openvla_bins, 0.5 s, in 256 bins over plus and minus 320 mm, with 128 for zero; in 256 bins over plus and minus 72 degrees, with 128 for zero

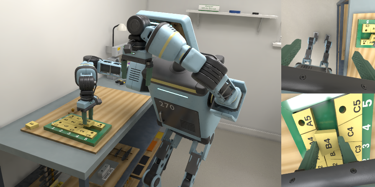R -278 140 1213, -5 93 38, -40 33 -86, 42. L -19 -58 921, -6 93 36, -80 -26 54, 110. Base. Camera 1513, 6 -93 -37

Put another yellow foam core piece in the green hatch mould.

128 131 127 128 129 129 93 128 128 128 128 128 128 255 128 128 128
